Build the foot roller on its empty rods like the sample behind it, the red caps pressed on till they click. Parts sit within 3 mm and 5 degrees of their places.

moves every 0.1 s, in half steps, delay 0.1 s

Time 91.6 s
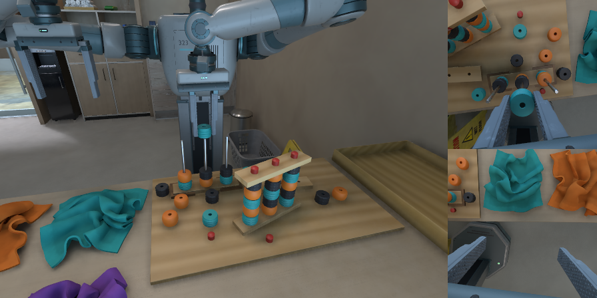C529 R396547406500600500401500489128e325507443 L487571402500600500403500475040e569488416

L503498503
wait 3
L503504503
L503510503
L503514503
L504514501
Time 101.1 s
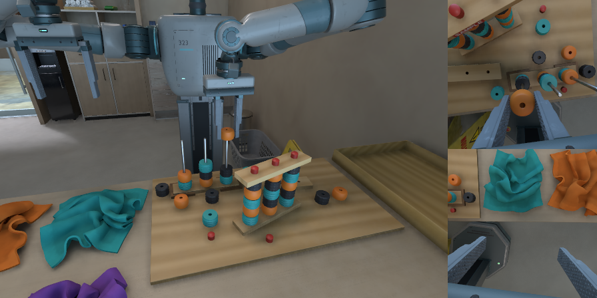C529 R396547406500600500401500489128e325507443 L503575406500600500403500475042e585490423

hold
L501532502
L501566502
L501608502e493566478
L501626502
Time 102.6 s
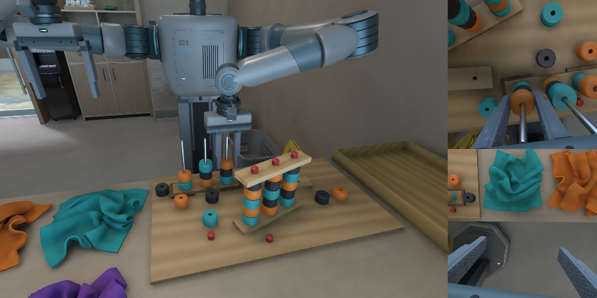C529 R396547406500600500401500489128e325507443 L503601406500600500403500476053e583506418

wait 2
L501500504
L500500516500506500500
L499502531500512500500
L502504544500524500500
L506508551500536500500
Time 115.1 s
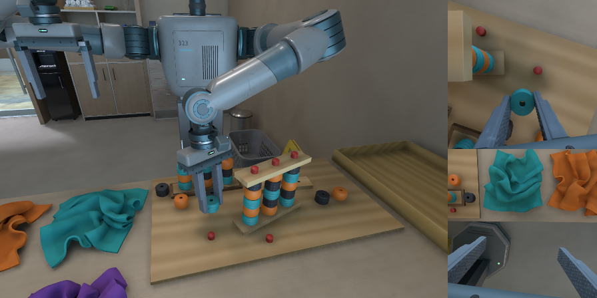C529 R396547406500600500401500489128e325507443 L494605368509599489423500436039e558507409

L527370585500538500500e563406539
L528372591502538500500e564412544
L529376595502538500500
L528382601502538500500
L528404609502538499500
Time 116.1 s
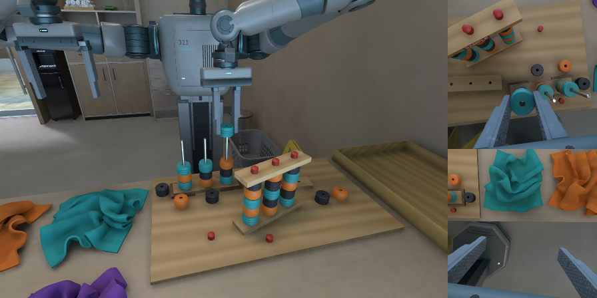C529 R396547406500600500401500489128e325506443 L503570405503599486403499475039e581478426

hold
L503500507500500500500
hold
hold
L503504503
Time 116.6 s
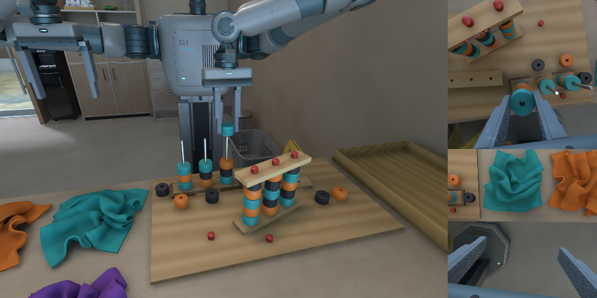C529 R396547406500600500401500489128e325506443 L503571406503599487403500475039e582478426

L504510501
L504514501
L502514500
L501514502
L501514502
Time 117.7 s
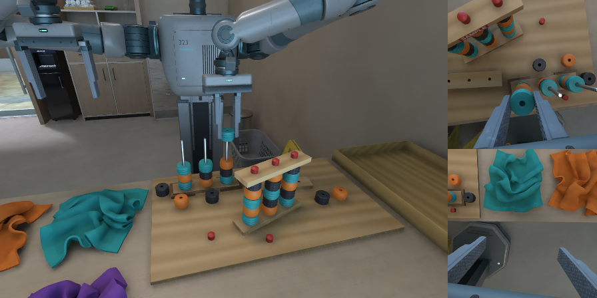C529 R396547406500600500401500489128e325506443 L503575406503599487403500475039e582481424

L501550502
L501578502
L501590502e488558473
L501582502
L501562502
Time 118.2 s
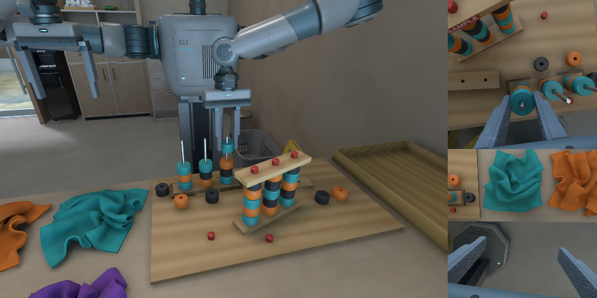C529 R396547406500600500401500489128e325506443 L503588406503599487403500475039e580490420

L501536502
hold
hold
hold
hold
L501500502500500500517
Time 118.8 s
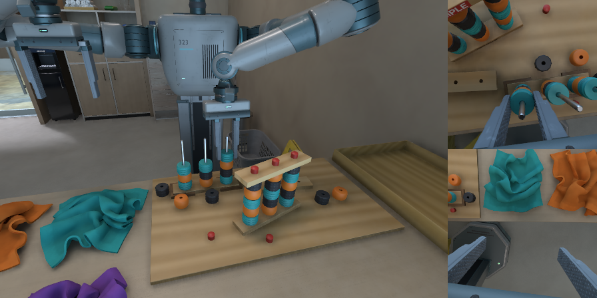C529 R396547406500600500401500489128e325506443 L503593406503599487403500475039e579493419

hold
hold
hold
L506496491
L511494472
L529494454500494500500
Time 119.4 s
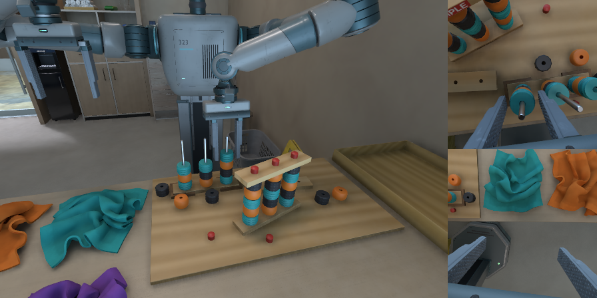C529 R396547406500600500401500489128e325506443 L504593405503599487403500476056e580493419

L556498447502484500500
L588504459504472501500
L617508484503462503500e590510552
L635512511503454503500e604512566
L641514531503450503500e611512578
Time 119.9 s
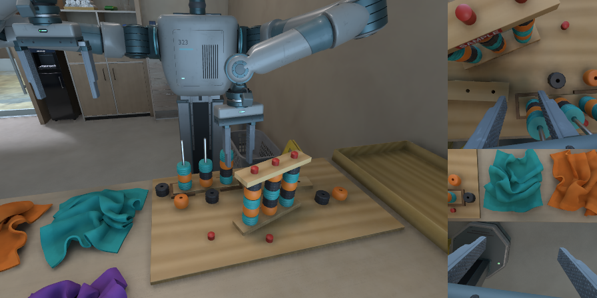C529 R396547406500600500401500489128e325506443 L515593398504599489407500464056e589495424

L640516541505448503500e613518586
L637516545505448503500e608522591
L636516540505448503500e603524596
L635516536505448503500e596526599
L634518523505448503500e584526596
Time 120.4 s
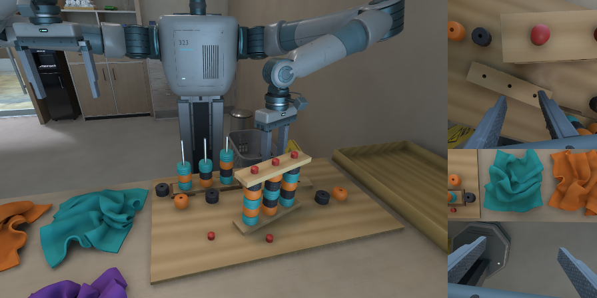C529 R397547406500600500401500489128e325507443 L542596404504600493424499435056e611498441

L634520509505448503500e575528592
L632522490505448505500e559530580
L632526472505448505500e546530564
L632530455503452505500e532528547
L628534444503456505500
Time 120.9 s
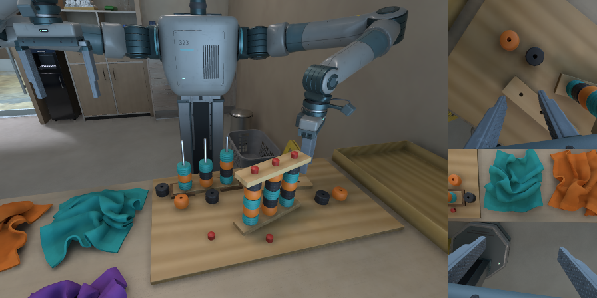C529 R397547406500600500401500489128e325506443 L570601404502600499455500411056e627504461

L616532445501466502500
L593526452500478500500
L566518466498488500500
hold
hold
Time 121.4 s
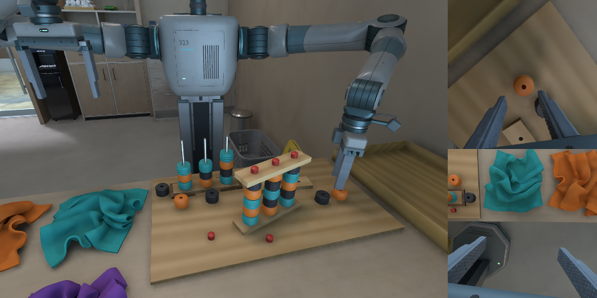C529 R397547406500600500401500489128e325507443 L589607394500600500472500404056e629508463

hold
L502498500
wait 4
L498498501
hold
L496498499
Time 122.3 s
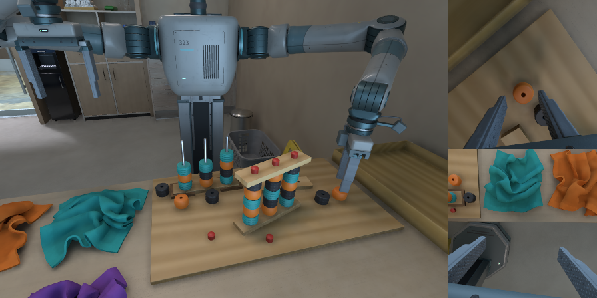C529 R397547406500600500401500489128e325507443 L591607394500600500472500404056e629509463

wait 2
L500498502
hold
L501500502
L503516503
L506534501
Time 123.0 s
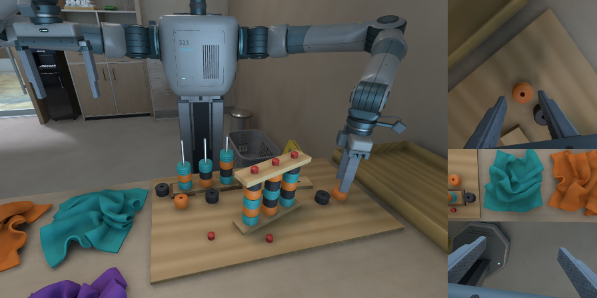C529 R397547406500600500401500489128e325507443 L590607393500600500472500404056e629508463

L506550501
L504556501
L501546502
L500532502
hold
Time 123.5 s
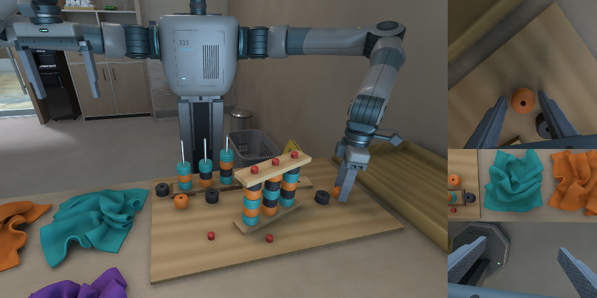C529 R397547406500600500401500489128e325507443 L591617393500600500472500404056e629512461

L500506502
hold
L500498502500500500460
L500498502500500500460
L500498502500500500460
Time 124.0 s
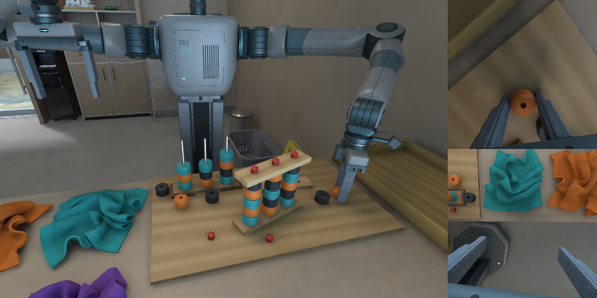C529 R397547406500600500401500489128e325507443 L591618393500600500472500404040e628513461

L500498502500500500490
L500494502500500500490
L498476501500500500490e498482500
L493452504
L472426514500504500500
L447408524500510500500
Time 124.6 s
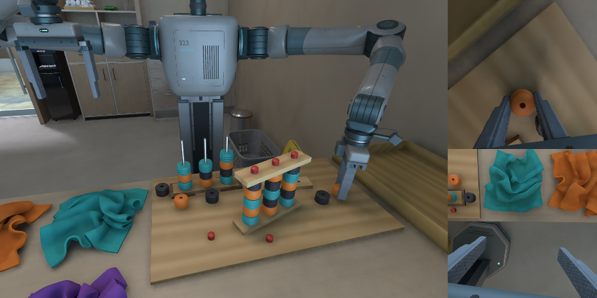C529 R397547406500600500401500489128e325507443 L590613394500600500472500404040e629510462

L415410537500516500500
L392420547502522500500
L377434549502526500500e475460467
L367442549502530500500e466460453
L364450546502532500500e455458440
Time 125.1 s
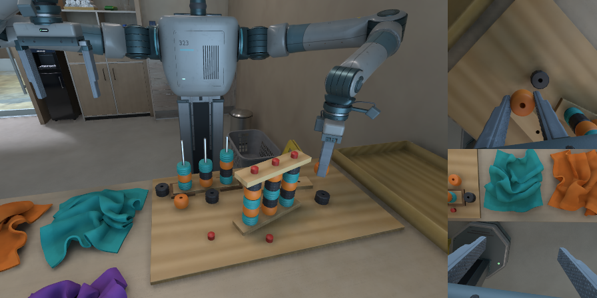C529 R397547406500600500401500489128e325507443 L570598401501600500459500409040e626502459

L359454539502534500500
L359456524500536500500
L356454509500538502500
L358452491500542502500e407462406
L359450479501544502500e397460406
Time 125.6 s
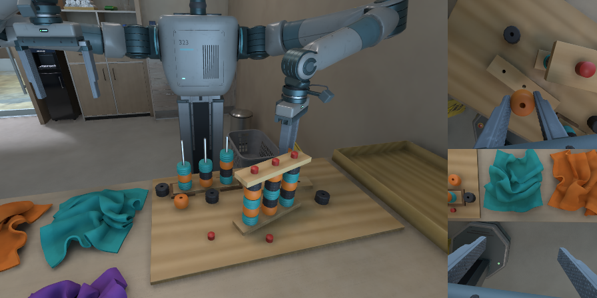C529 R397547406500600500401500489128e325506443 L543589405501600500438500422040e613495444

L361448469500546502500e392460411
L363446463500546500500e388464416
L365442462500544502500e388470424
L367438464500544502500e387470432
L365438472500542502500e389470441
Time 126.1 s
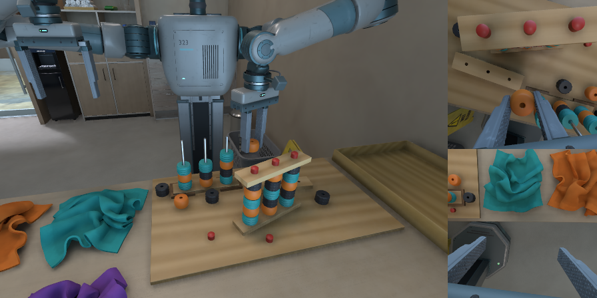C529 R396547406500600500401500489128e325506443 L519580399501600500419501442040e596489431

L364440482500540502500e383472446
L361446496500538500500
L358458508500536500500
L357476515500532500500
L362496519500528502500e378504459
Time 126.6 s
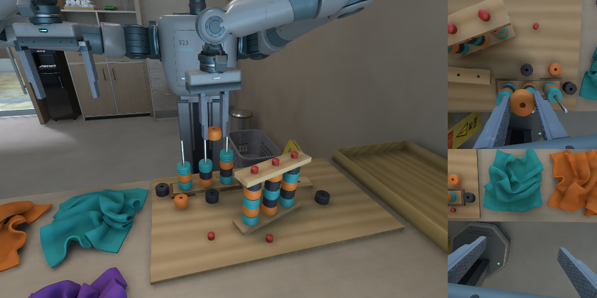C529 R396547406500600500401500489128e325506443 L491569396501600500406501465040e573483420

L383510518500518502500e395508467
L410516516e417510476
L446512512500504502500
hold
hold
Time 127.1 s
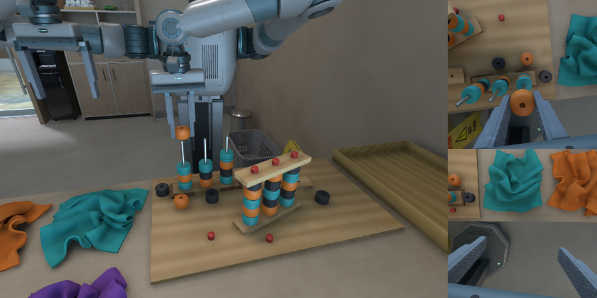C529 R396547406500600500401500489128e325506443 L472571398501600500403501475040e553483414

hold
hold
hold
hold
hold
L503498503
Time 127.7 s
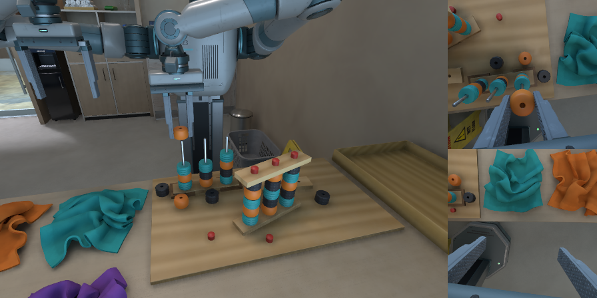C529 R396547406500600500401500489128e325506443 L471571399500600500403500475040e552484413

hold
hold
L503498503
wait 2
L504504501
L502510499
L502514499
L502514500
L501516502
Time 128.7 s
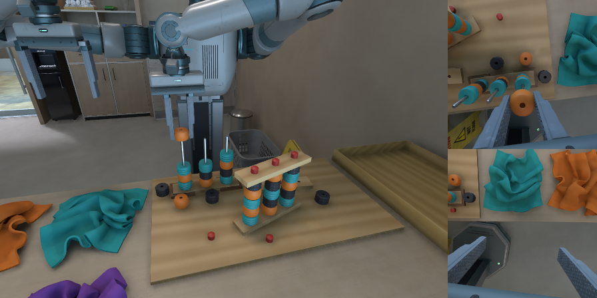C529 R396547406500600500401500489128e325506443 L471573398500600500403500475040e553485413

L501516502
hold
L503506503
hold
hold
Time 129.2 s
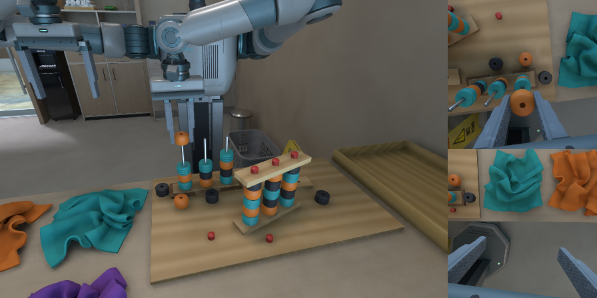C529 R396547406500600500401500489128e325506443 L471575398500600500403500475040e553486412

hold
L501522502
L501550502
L501578502
L501590502e486554482
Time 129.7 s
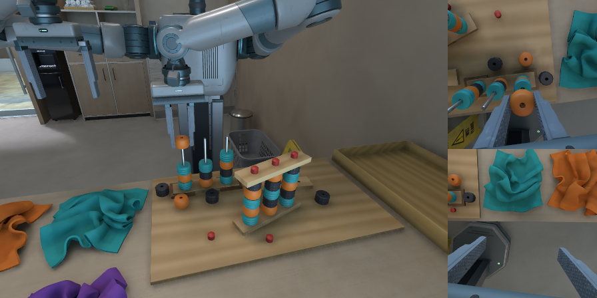C529 R396547406500600500401500489128e325506443 L471582398500600500403500475040e552490411

L501582502e489548485
L501562502e490536489
L501536502
hold
hold
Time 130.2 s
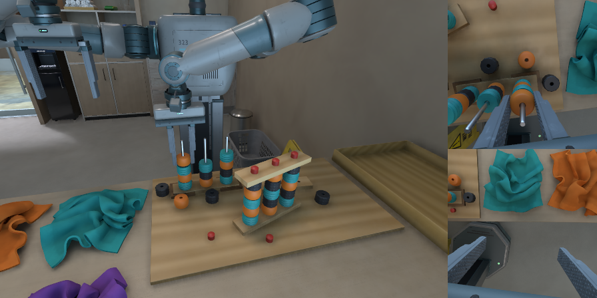C529 R396547406500600500401500489128e325506443 L471593398500600500403500475040e551496409

hold
hold
L503498503500500500516
hold
hold
hold
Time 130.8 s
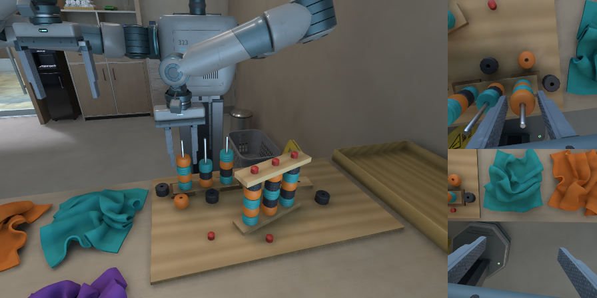C529 R396547406500600500401500489128e325506443 L471594398500600500403500475056e551496409

L502498499
L507498481
L518498459498502500500
L549500442498504500500
L581502437494508499500
L614508451492514498500
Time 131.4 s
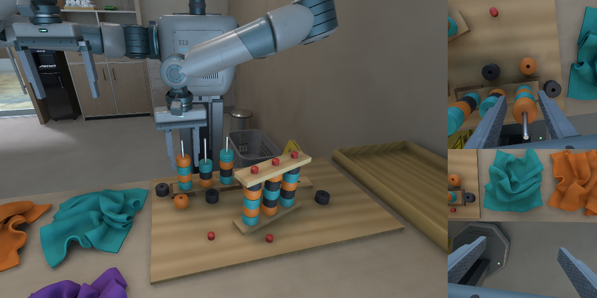C529 R396547406500600500401500489128e325506443 L474594393500600500403500476056e552497409

L638512471490518500500e612500531
L649516494488520499500
L653516512488522499500
L652516528488522497500
L649518537488524497500
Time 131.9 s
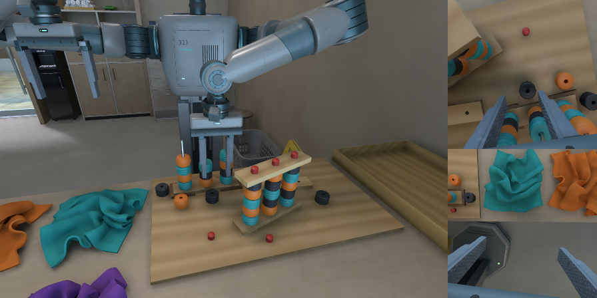C529 R397547406500600500401500489128e325506443 L502596388500600493401500488056e580498418

L646518545488524499500e635506579
L644518552488524499500e633508589
L643518556488524499500e633512599
L643518554486524499500e630518611
L646518545487526501500e629524625
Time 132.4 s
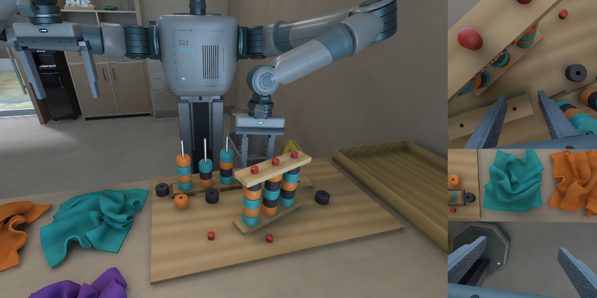C529 R397547406500600500401500489128e325507443 L527600395499599485400500503056e601499431

L647518529487526501500e626532637
L647518504487524501500e613552638
L644518481487522501500
L638518456489520502500
L628516438492516500500
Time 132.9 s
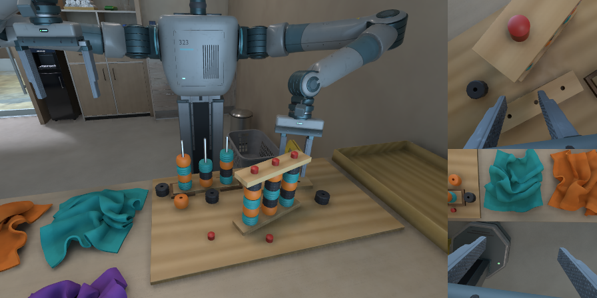C529 R397547406500600500401500489128e325507443 L558604398494597476402499521056e628508462

L604512434494512501500
L579510445
L548504464
hold
hold
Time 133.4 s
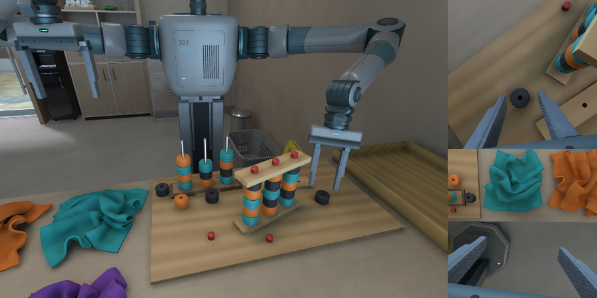C529 R397547406500600500401500489128e325507443 L575607388492596474404499527056e631510467

L502498499
hold
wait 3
L498498501
hold
hold
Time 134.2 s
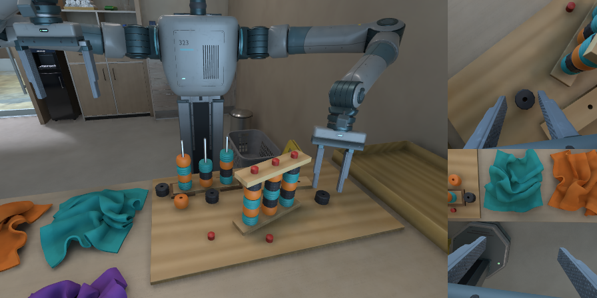C529 R397547406500600500401500489128e325507443 L576607387492596474404500528056e631510467

hold
hold
L497516505
L494534507
L494552509
L497556505e491520479
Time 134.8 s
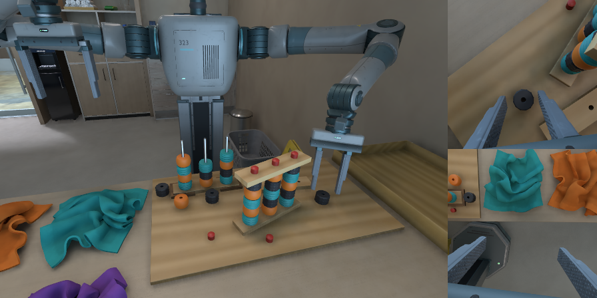C529 R397547406500600500401500489128e325507443 L575611388492596474404500527056e631512466

L499546504
L500530502498500500500
L499514504
hold
hold
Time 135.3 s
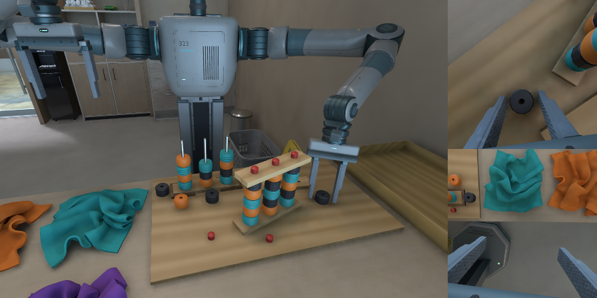C529 R397547406500600500401500489128e326507443 L575617388492596473404500528056e630514464

L500500502500500500460
L500500502500500500460
L500498502500500500460
L500498502500500500490
L500494502500500500490
L500478502500500500490
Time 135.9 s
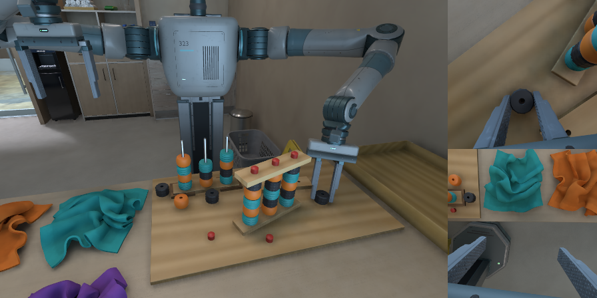C529 R397547406500600500401500489128e326507443 L575617388492596473404500528039e630514464

L494456507
L479428520500494500500
L458410537500490500500
L434406554500484500500
L415412564500482500500e489456487
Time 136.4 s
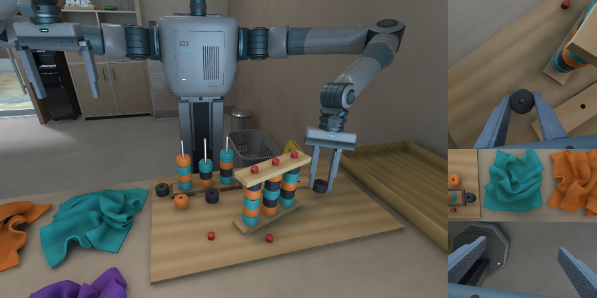C529 R397547406500600500401500489128e326507443 L570605392494596473403500523039e631510467

L401418563500480500500
L393422555502478500500
L386422537502476500500
L380422521502476500500
L378422504500476500500e410434394
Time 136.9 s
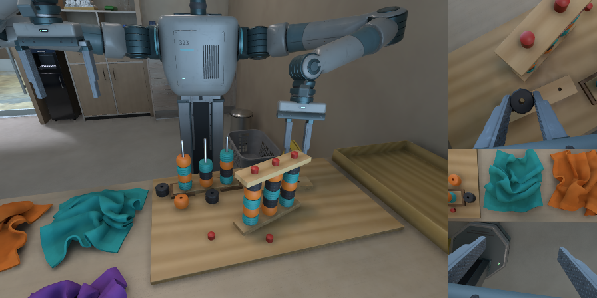C529 R397547406500600500401500489128e325507443 L549589401498596472400500508039e624500456

L374426495500476500500e398430392
L373428489500478500500e385430395
L372428484500478500500e381430404
L370432486500478500500e373436410
L369438488500478500500e367442417
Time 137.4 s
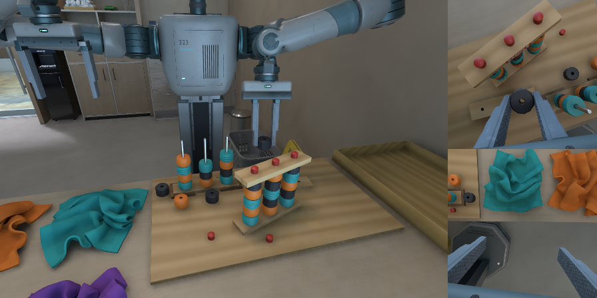C529 R397547406500600500401500489128e325506443 L527577399502596472400501494039e607489440

L365450497500478502500e362450424
L361460504500478502500e358456430
L362478517500480502500e355468435
L369494524500484502500e358482442
L391508528500488502500
